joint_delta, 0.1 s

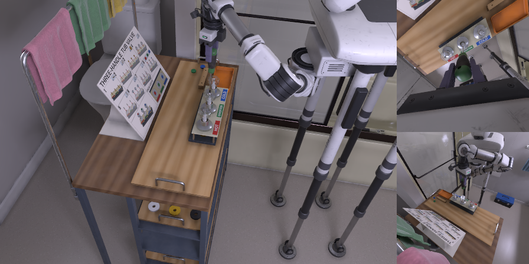R joints -64 120 58 109 50 107 -30, 595 -21 331, 0 0 -100, -50 -87 0, 33. Torso joints 596. Camera 663 1103 1096, -2 -69 -72, -100 1 2

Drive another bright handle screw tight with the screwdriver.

R495504502503497493219495 T501
